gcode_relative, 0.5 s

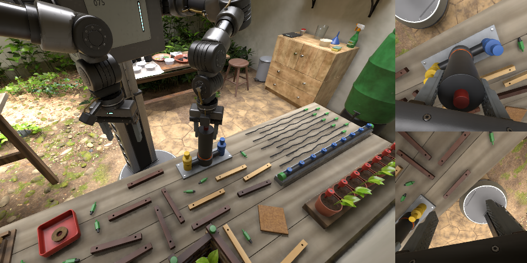R 417 -212 242, 0 0 -100, -74 -68 0, 80. L 530 36 164, 1 0 -100, 82 57 0, 58. Camera 864 -336 627, -53 52 -67, 70 71 0

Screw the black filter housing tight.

T2 G91 G1 X0.0 Y0.1 Z-0.6 A0.0 B0.0 C-56.4 S47.7
